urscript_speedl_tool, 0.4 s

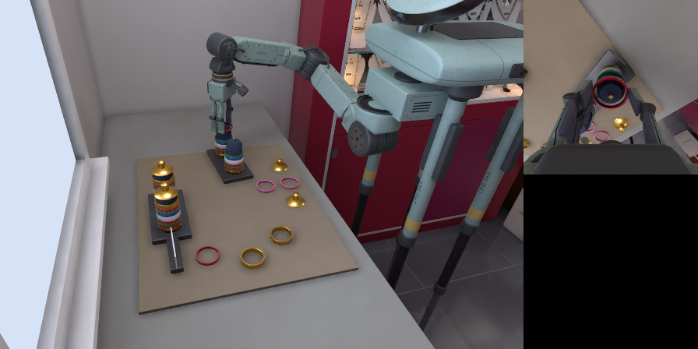R -104 549 1093, 0 100 0, 43 0 90, 58. Base. Camera 691, 2 56 83, 100 -4 0

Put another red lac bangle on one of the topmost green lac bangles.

speedl(in_tool([0.001, -0.001, 0.064, 0.00, 0.00, 0.00]), a=5)
rq_move(151)
set_base([0.000, 0.000, 0.000])
